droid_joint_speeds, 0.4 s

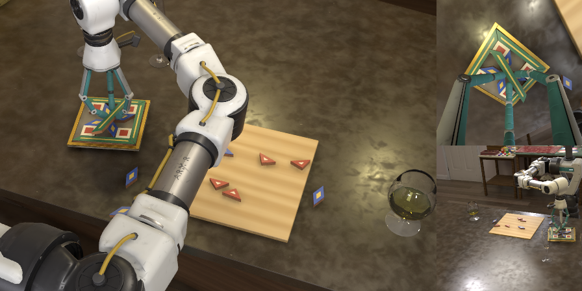R joints 104 4 -83 65 -90 98 36, 601 129 879, 0 0 -100, -90 -43 0, 19, tips 0 -15 199, 16 9 200, -13 7 199. Torso joints 212. Base. Camera -238 -502 1820, 64 28 -72, 40 -92 0

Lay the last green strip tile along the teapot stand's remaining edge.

[0.00, -0.32, -0.03, -0.26, -0.02, -0.04, -0.65, 0.97, 0.000, 0.000, 0.000, 0.000, 0.000, 0.000, 0.000, 0.000, 0.000, 0.000, 0.000, 0.000, 0.000]
